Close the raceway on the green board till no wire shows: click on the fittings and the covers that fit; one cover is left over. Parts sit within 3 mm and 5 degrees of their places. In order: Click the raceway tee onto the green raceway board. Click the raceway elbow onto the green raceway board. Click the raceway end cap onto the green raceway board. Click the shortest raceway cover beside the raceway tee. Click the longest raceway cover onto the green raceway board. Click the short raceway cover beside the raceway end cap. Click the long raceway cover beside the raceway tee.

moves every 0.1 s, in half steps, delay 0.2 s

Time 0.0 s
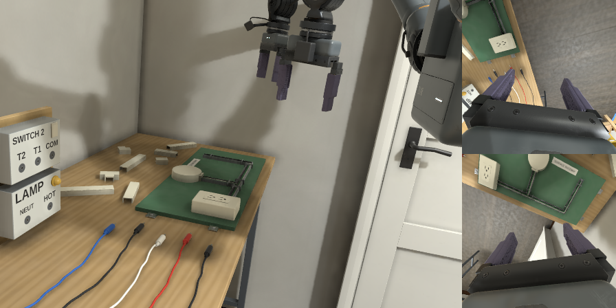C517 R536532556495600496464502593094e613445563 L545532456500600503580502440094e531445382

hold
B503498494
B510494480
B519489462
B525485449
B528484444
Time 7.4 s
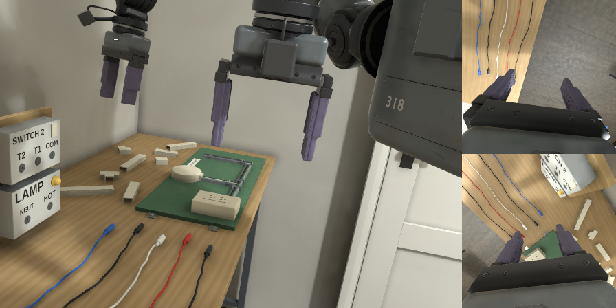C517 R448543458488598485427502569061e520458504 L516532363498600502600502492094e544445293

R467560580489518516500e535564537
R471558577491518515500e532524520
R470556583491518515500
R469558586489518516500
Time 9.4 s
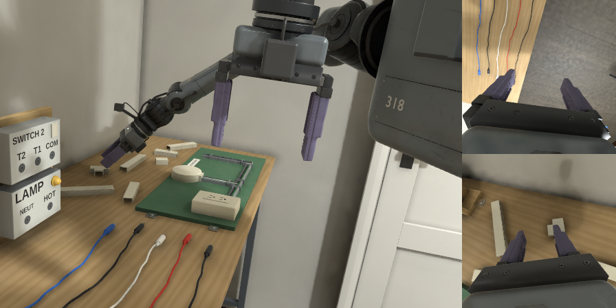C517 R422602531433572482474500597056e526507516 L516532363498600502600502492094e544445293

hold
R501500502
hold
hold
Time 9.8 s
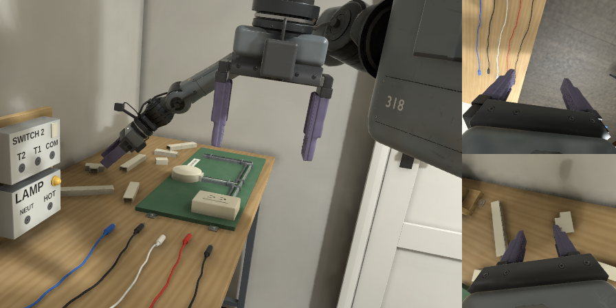C517 R422602531433572482474500597056e526507516 L516532363498600502600502492094e544445293

hold
R500480500
R500460500
R498452501
R500456500
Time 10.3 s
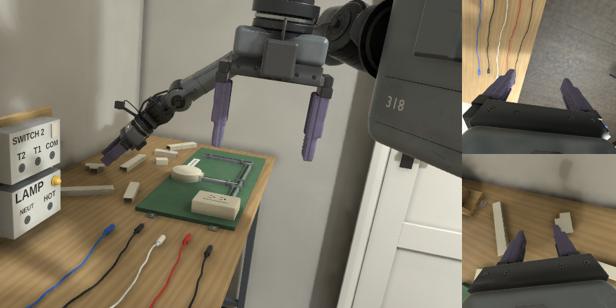C517 R422599531433572483475500597056e526506516 L516532363498600502600502492094e544445293

R500474500
R500492500
hold
hold
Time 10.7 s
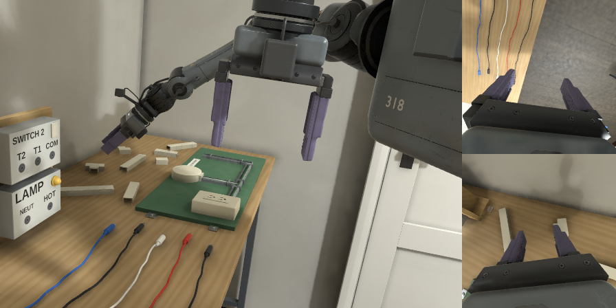C517 R422592531433572483475500597056e528499518 L516532363498600502600502492094e544445293

B501500500
B509500497
B524500494
B539500491
B545500489
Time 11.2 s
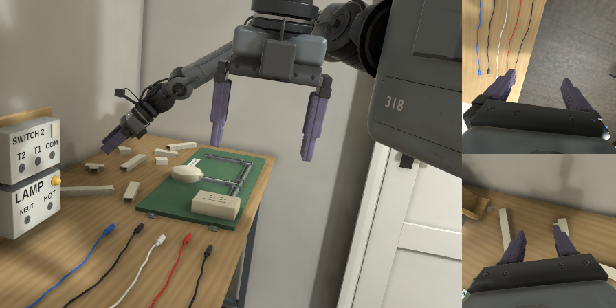C517 R422592531433572483475500597056e527499517 L516532363498600502600502492094e543445293

B541500490
B529500493
hold
hold
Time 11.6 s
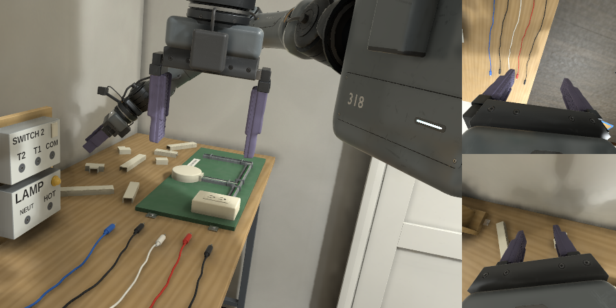C517 R408592530432572485478500597056e514499513 L497532359498600502599502489094e523445288

hold
hold
hold
hold
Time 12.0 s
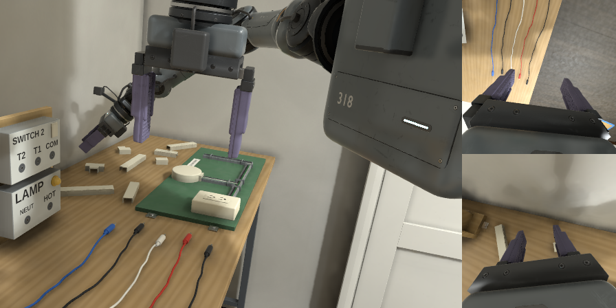C517 R407592530432572485478500598056e512499513 L495532358498600502599502489094e520445288

hold
hold
R499490506499500503500
R499484517499502506500
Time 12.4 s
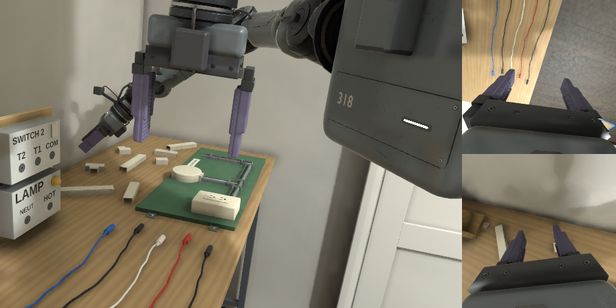C517 R407592530432572485478500598056e512499513 L495532358498600502599502489094e520445288

R498496542497504511500
R495514560496504517500
R497536556495504518500
R497550544498504515500
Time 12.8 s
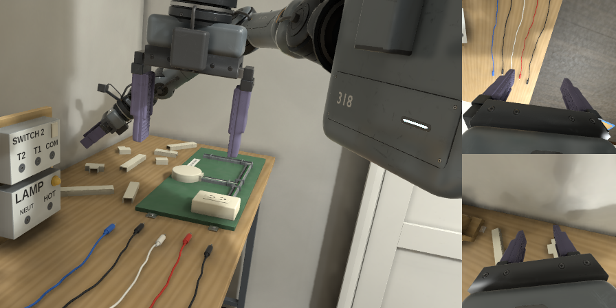C517 R406590537428567485480500598056e512499513 L495532358498600502599502489094e520445288

R499550524
R500536507500502504500
R499516503
hold
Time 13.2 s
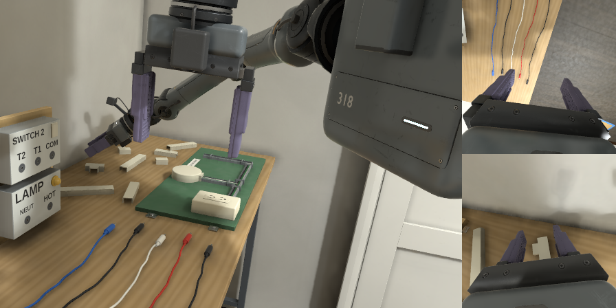C517 R406600544422561485482500598056e510515509 L495532358498600502599502489094e520445288

R498500501
hold
R497502499500500500484
R496508500
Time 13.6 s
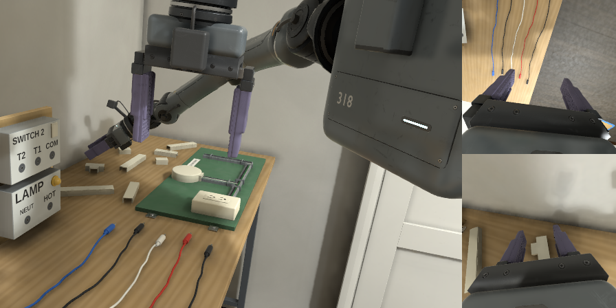C517 R406602545421560486482500598056e509518508 L495532358498600502599502489094e520445288

R490518499
R486528497499500498500
R483530496
R487524499
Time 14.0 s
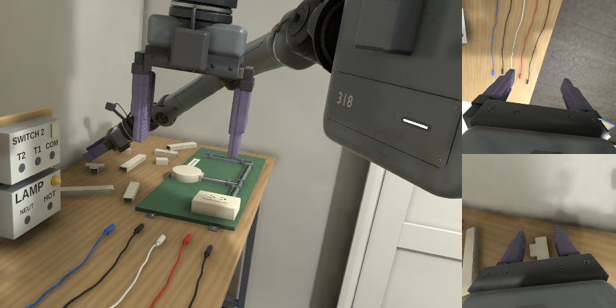C517 R404604545421560486482500598050e508521506 L495532358498600502599502489094e520445288

R493520500
R497512499
R499506498500500500480
R501504502
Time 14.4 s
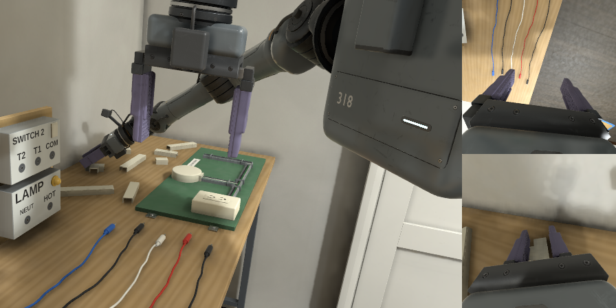C517 R402609544422560485482500598040e503529500 L495532358498600502599502489094e520445288

hold
R500504500
R500504500500500500492
hold
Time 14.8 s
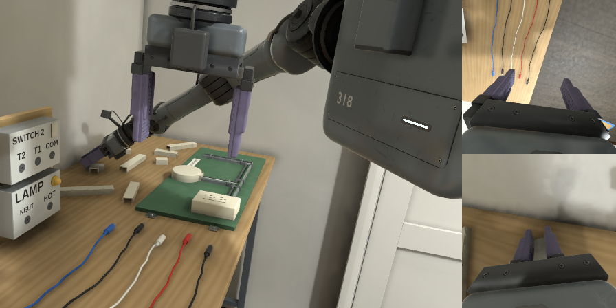C517 R402610544422560485482500598025e502530499 L495532358498600502599502489094e520445288

hold
R502484499
R507466500500502500500
R522454505502510499500
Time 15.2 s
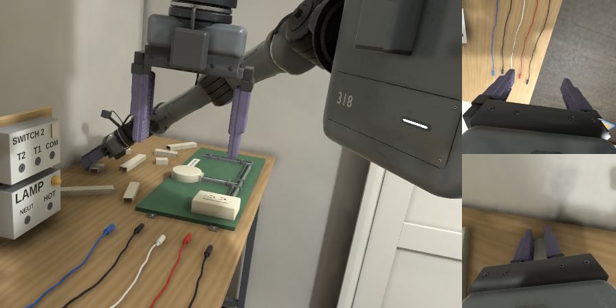C517 R402610544422560485482500598025e502531499 L495532358498600502599502489094e520445288

R536454501500518500500
R546456497499522498500
R556466495499528498500
R568472495499534498500
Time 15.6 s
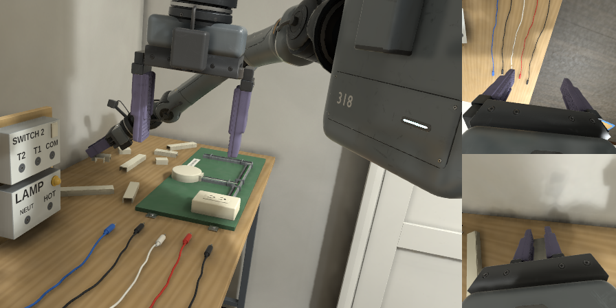C517 R408600545421561494492500600025e511514510 L495532358498600503599502489094e520445288

R576482497499536498500
R577486499499536498500
R577488499499536498500
R577490499499536498500
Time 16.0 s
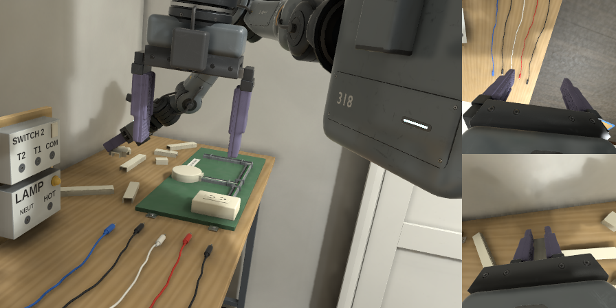C517 R421594544422561512515500599025e514491513 L495532358498600502599502489094e520445288

R577492499499538498500
R577494499499538498500e514460496
R577496499501536497500
R577496499500536496500
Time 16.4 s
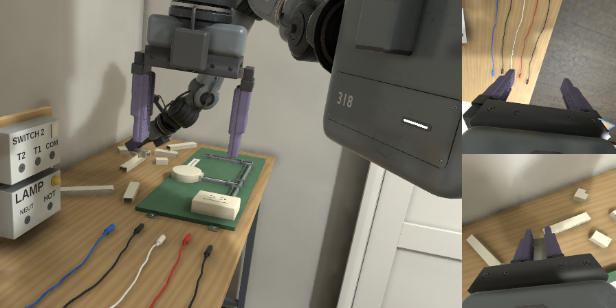C517 R440592544430563535545501589025e515478512 L495532358498600502599502489094e520445288

R577496499498538497500
R580498499499538498500
R582500498499538498500
R579500498499536498500
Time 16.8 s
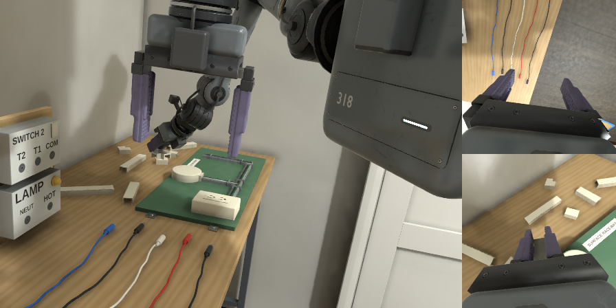C517 R458591543444564552569500573025e518471511 L495532358498600502599502489094e520445288

R579500498499536498500
R582502498499538498500
R581504497497538499500
R581504497497538499500
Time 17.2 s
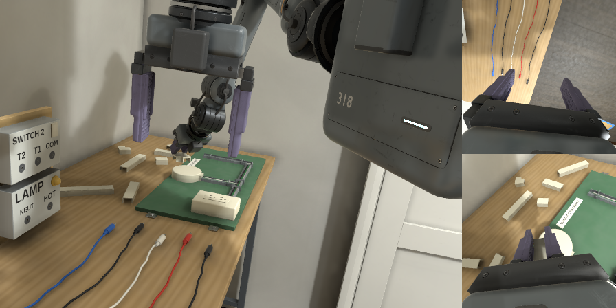C517 R476591543461565565586500551025e520468511 L495532358498600502599502489094e520445288

R583506497499538498500
R583506497499538498500
R581508497499538498500
R581510497497538499500
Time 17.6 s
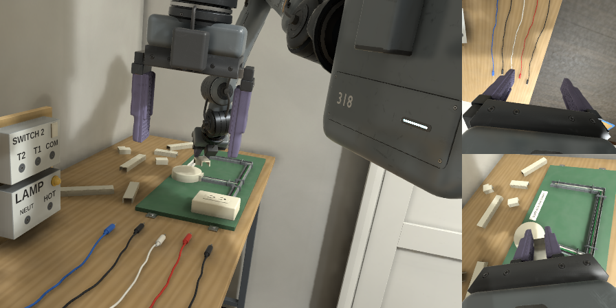C517 R494592542481566573597501525025e523469512 L495532358498600502599502489094e520445288

R583514497497540499500
R584518499499538498500
R574526501499534498500
R563532505497528499500
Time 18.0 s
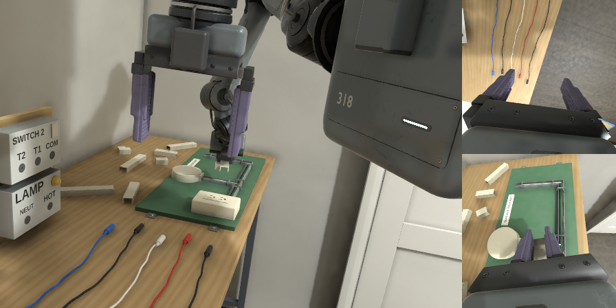C517 R512594541503567574600501496025e524474513 L495532358498600502599502489094e520445288

R539530509498518501500
R515524509
R503514505
hold
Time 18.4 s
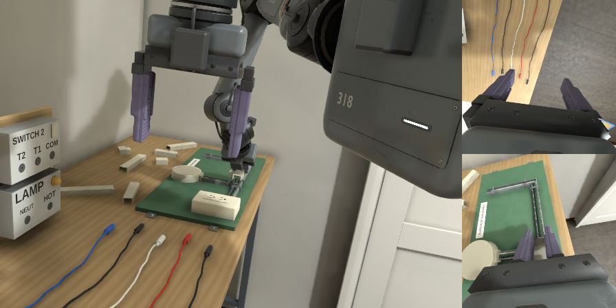C517 R524600542515568572598501479025e522479514 L495532358498600502599502489094e520445288

hold
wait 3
R499502498
hold
R499500498
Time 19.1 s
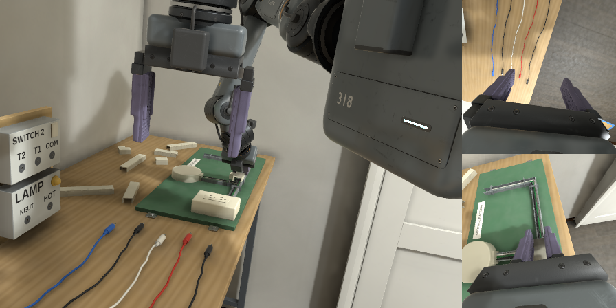C517 R524601543515568572598500479025e521481514 L495532358498600502599502489094e520445288

hold
hold
R502510503
R504518507
R503514508
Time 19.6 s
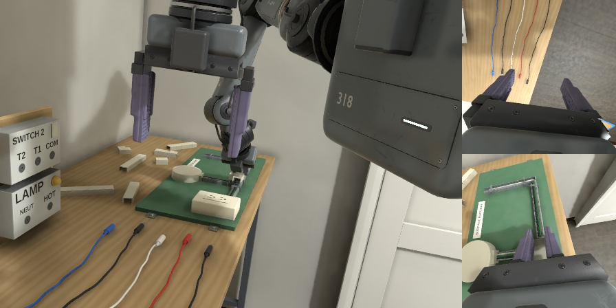C517 R524602542515568572598501479025e521481514 L495532358498600502599502489094e520445288

R501506509502500499500
R500504504508500497500
R499506498514500496500
R497510495514500496500
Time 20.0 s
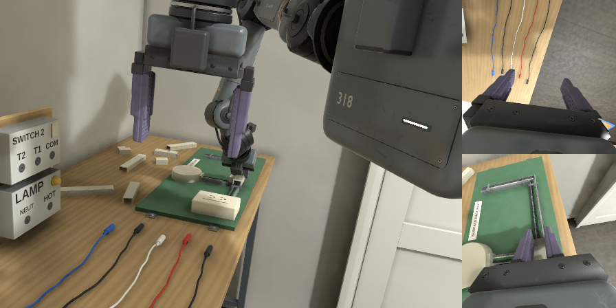C517 R524604544516567573598500479025e520483514 L495532358498600502599502489094e520445288

R498512497509500499500
R500510496504500500500
R501504497
hold
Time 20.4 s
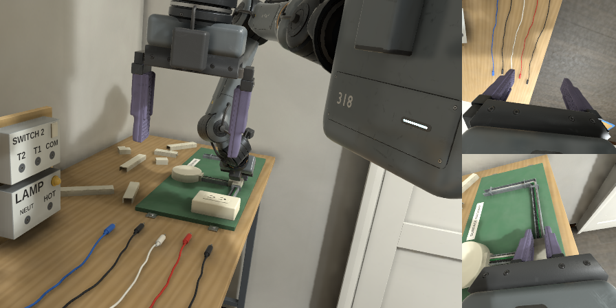C517 R524606544517560578598500479025e518493514 L495532358498600502599502489094e520445288

hold
R500502496497500499510
hold
hold
R500502496500500500500
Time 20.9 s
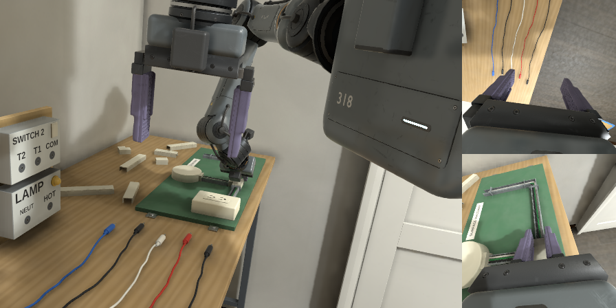C517 R524606544517560578598500479025e517494514 L495532359498600502599502489094e520445288

hold
hold
hold
R500498500
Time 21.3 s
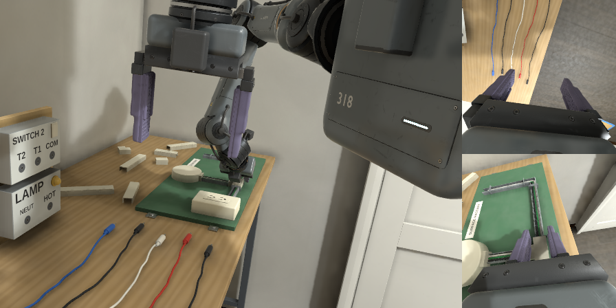C517 R524607543517560578598500479035e517494514 L495532358498600502599502489094e520445288

hold
hold
hold
R500488500
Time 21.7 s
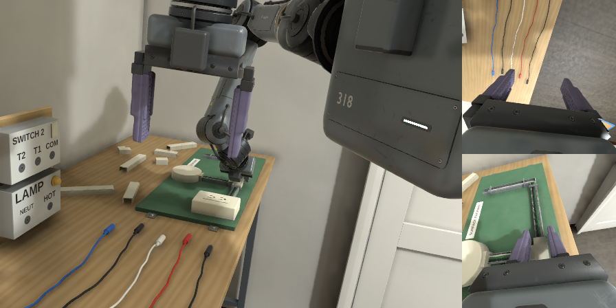C517 R524606543517560578598500479035e517494514 L495532358498600502599502489094e520445288

R500476496500500500465
R495484477
R493500462
R494504471
R496502490
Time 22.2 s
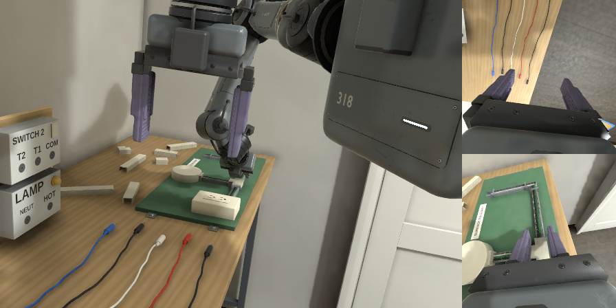C517 R524603542517560578598500479035e518492514 L495532358498600502599502489094e520445288

hold
R500500500
hold
hold
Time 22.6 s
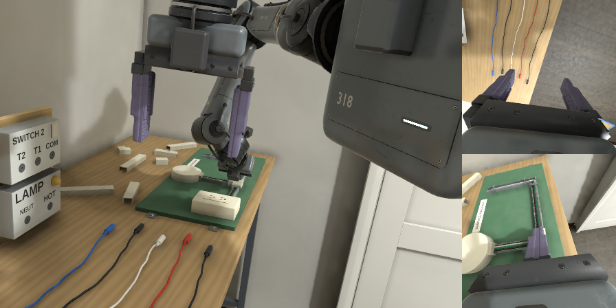C517 R522604537517560578598500479000e517495514 L495532358498600502599502489094e520445288

hold
R501512497
R503524493
R504526491
R502530485
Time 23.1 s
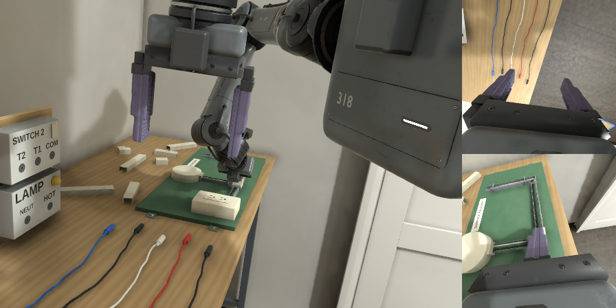C517 R522605537517560578598500479000e516496514 L495532358498600502599502489094e520445288

R503532482496502500500
R502528485
R501518490
R501508494
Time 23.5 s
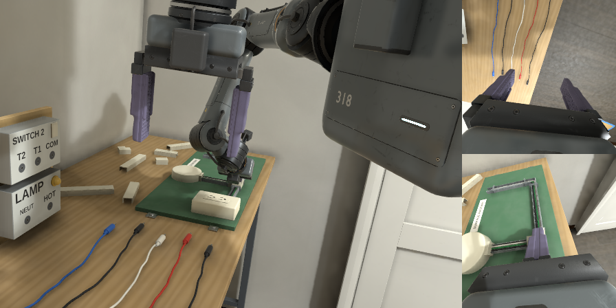C517 R523605537518557580598499478000e515500514 L494532359498600503599502489094e520445288

R501498497
R498490501
R499488503
R499494503
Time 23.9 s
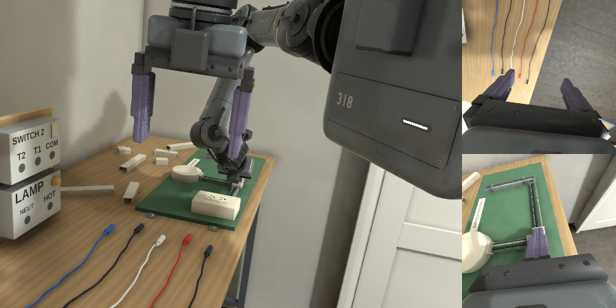C517 R523605537518560578598500478000e516498514 L495532358498600502599502489094e520445288

hold
hold
R501488502500500500540
R500474500
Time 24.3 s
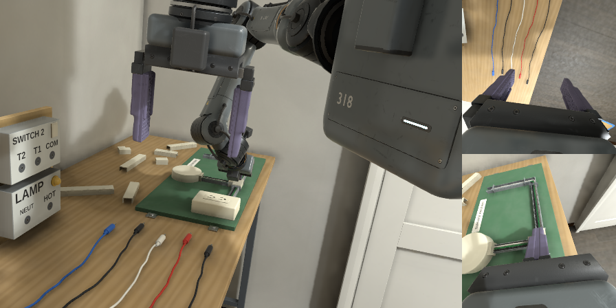C517 R522604537518560578598500478000e516495514 L495532358498600502599502489094e520445288

R500458500
R500448500
R498454501
R498470501
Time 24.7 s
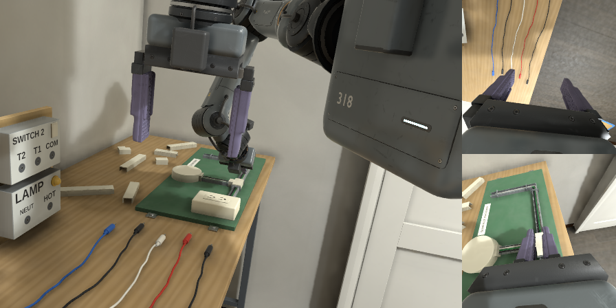C517 R523597537518560578598499478025e518490514 L495532358498600502599502489094e520445288

R500484500
hold
hold
hold
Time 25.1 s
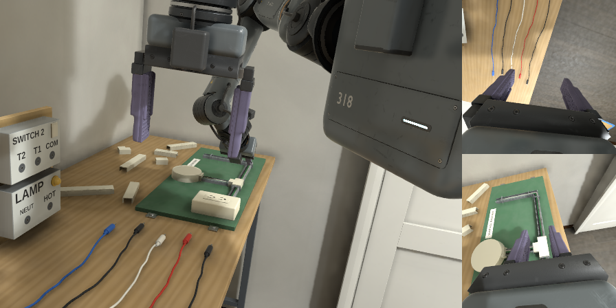C517 R522591537518560578598499478040e520484514 L495532358498600502599502489094e520445288

B497498501
B491490504
B482480508
B473470512
B466462515
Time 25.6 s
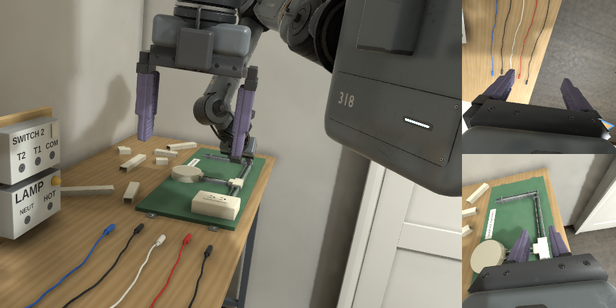C517 R522591540517560578598499479040e520484516 L496532361498600502599502490094e522445289

B462457517
B460455518
B461456517
B464460516
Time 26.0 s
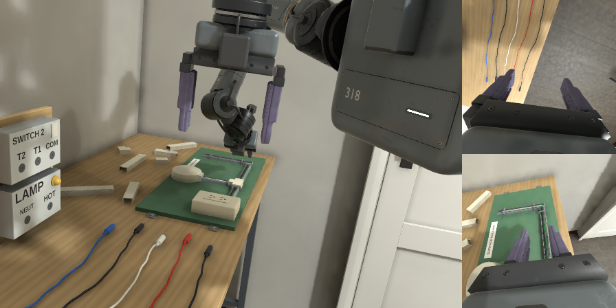C517 R524591559514560579599499484040e523484533 L506532379498600502600502494094e534445307

B470466514
B477475510
B486485506
B494493503
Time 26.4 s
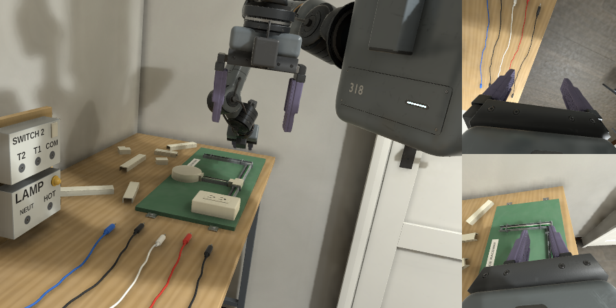C517 R525591578510560579599499488040e524484553 L515532397498600502600502499094e547445327

B494494503
B485487506
B474478510
B465469513
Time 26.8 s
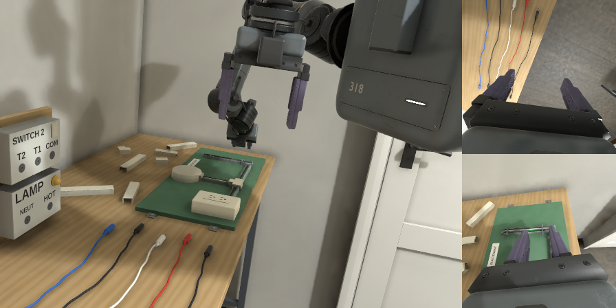C517 R524591581509560579599500489040e525484558 L517532400498600502600502500094e550445333

B459464516
B455461518
B455461518
B458463516
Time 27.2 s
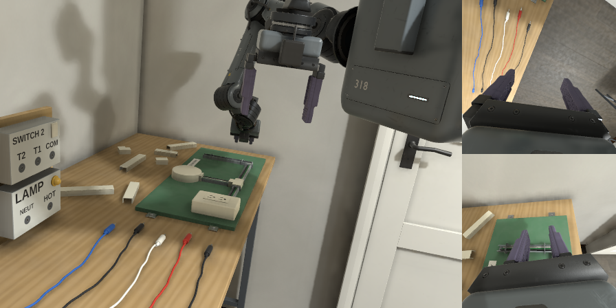C517 R526591598505560580600500494040e527484573 L527532417498600502600502505094e562445348

B465468514
B472475511
B482485507
B493494503
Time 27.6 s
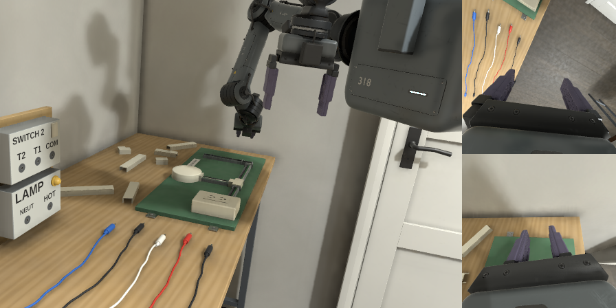C517 R528591617502560580600499499040e530484592 L537532436498600502600502509094e576445370

hold
hold
hold
hold
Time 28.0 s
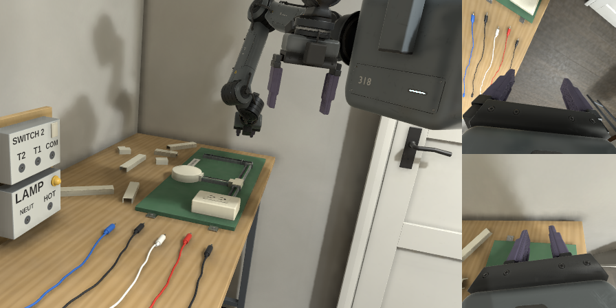C517 R528591619501560580600500499040e530484597 L539532439498600502599502510094e579445375

hold
R486494497500498500516
R468488494497496499500
R436488488496494500500e494484494
